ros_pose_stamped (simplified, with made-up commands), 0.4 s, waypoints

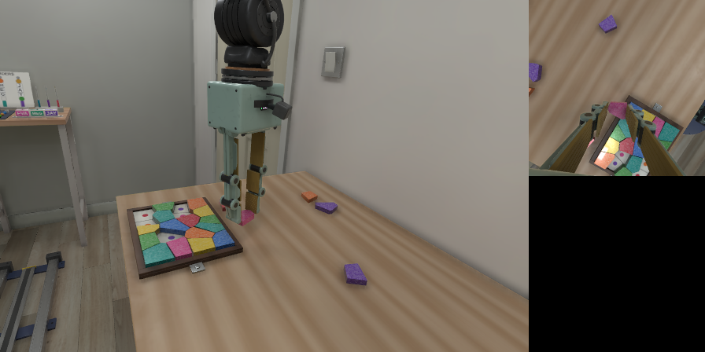R 698 193 83, 1 -1 -100, -92 -38 -1, 44. Camera 470 -277 356, 47 81 -37, 88 -48 7
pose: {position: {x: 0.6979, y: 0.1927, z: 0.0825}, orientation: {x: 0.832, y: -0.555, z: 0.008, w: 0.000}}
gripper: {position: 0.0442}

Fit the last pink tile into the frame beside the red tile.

pose: {position: {x: 0.6296, y: 0.2879, z: 0.0775}, orientation: {x: 0.774, y: -0.633, z: -0.002, w: 0.000}}
gripper: {position: 0.0413}
